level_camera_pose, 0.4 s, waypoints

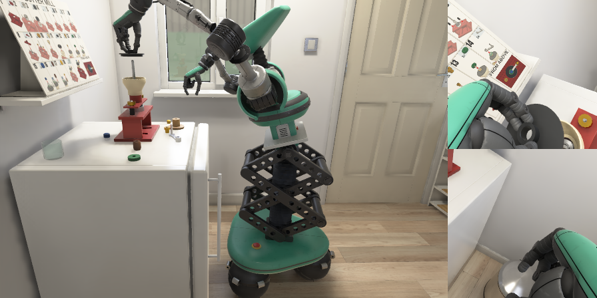R -157 258 1518, 0 99 -15, -100 -1 -4, 17, tips 15 24 124, 15 70 125, 7 43 74, -10 41 66, -21 39 60. L -340 41 1158, 0 100 0, 89 0 -46, 20, tips 15 -28 124, 24 -63 125, 5 -62 125, -10 -43 56, -22 -42 51. Base. Camera 1219, 1 35 94, 100 -2 0
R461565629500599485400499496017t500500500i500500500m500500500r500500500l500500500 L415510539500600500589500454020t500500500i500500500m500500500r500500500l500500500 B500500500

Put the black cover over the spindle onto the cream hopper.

Ri499500500 L415521540501600504589501454005t502483495i498510497m500507497l501500500
